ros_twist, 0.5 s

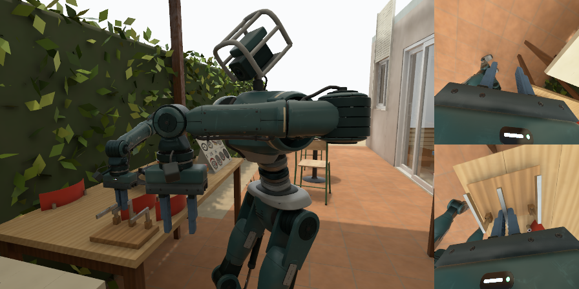R 530 -100 115, -1 1 -100, 76 -65 -1, 7. L 438 371 231, -1 1 -100, 85 -53 -1, 40. Base. Camera 551 850 471, -38 -91 -16, -92 39 -3

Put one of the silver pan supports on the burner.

right_twist: {linear: {x: -0.005, y: -0.169, z: 0.112}, angular: {x: 0.00, y: -0.01, z: 0.31}}
right_gripper: {position: 0.000}
left_twist: {linear: {x: 0.000, y: 0.000, z: 0.000}, angular: {x: 0.00, y: 0.00, z: 0.00}}
left_gripper: {position: 0.040}
cmd_vel: {linear: {x: 0.000, y: 0.000}, angular: {z: 0.000}}
